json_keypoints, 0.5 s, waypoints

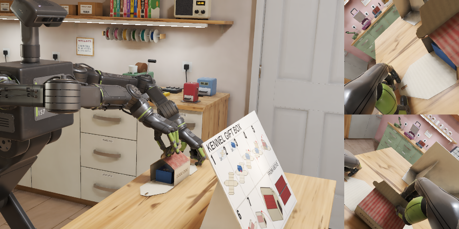R 522 71 101, 15 7 -99, 98 15 16, 0, tips 16 38 122, 20 53 125, 4 48 126, -12 47 121, -28 87 110. L 530 260 -4, 2 0 -100, -100 5 -2, 19, tips 16 -23 107, 17 -69 108, 6 -44 70, -9 -40 62, -21 -40 55. Base. Camera 1065 -1198 529, -38 90 -22, 92 40 3
{"right": {"points": [504.2, 62.0, 219.4, 512.5, 69.3, 99.4, 532.0, 72.3, 102.6], "thumb": [16.3, 37.5, 121.8], "index": [20.4, 53.3, 124.8], "middle": [3.7, 47.7, 125.6], "ring": [-12.4, 47.1, 121.3], "little": [-27.9, 87.1, 109.8]}, "left": {"points": [527.2, 259.6, 116.2, 510.7, 260.9, -4.2, 549.7, 258.8, -3.2], "thumb": [16.4, -22.6, 106.6], "index": [17.0, -69.3, 108.1], "middle": [6.2, -43.9, 70.0], "ring": [-9.4, -40.2, 61.8], "little": [-20.8, -39.8, 55.5]}, "base": [0.0, 0.0, 0.000]}

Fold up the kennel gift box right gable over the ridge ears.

{"right": {"points": [490.1, 62.7, 211.6, 512.6, 68.6, 93.4, 531.6, 71.6, 98.9], "thumb": [14.3, 48.5, 118.2], "index": [20.1, 49.3, 123.3], "middle": [5.7, 33.7, 117.0], "ring": [-12.2, 46.0, 120.7], "little": [-27.5, 89.4, 108.8]}, "left": {"points": [527.8, 259.8, 124.8, 513.0, 259.4, 4.4, 548.6, 257.5, 5.3], "thumb": [16.3, -24.2, 106.2], "index": [17.0, -65.3, 106.7], "middle": [6.2, -43.8, 68.7], "ring": [-10.4, -41.3, 59.8], "little": [-20.5, -40.0, 55.0]}}
